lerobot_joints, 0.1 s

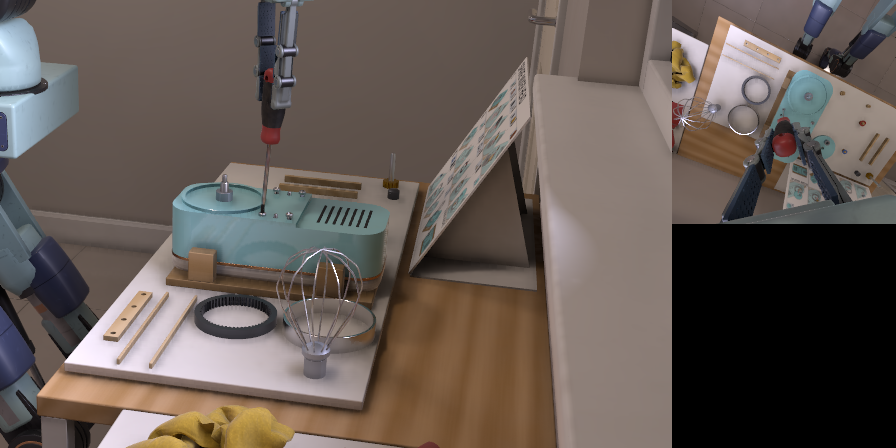R joints 5 17 -15 102 5 63 -59, 467 -132 1022, -1 1 -100, -61 79 2, 31. Torso joints 329. Base. Camera 685 -1514 1366, -8 93 -35, 99 11 6
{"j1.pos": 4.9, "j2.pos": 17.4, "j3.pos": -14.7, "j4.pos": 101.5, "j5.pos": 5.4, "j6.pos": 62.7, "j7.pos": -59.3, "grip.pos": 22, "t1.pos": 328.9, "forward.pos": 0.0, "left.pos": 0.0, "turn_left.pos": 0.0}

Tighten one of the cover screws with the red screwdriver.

{"j1.pos": 3.0, "j2.pos": 17.8, "j3.pos": -17.0, "j4.pos": 101.6, "j5.pos": 6.0, "j6.pos": 62.2, "j7.pos": -44.5, "grip.pos": 16, "t1.pos": 328.6, "forward.pos": 0.0, "left.pos": 0.0, "turn_left.pos": 0.0}
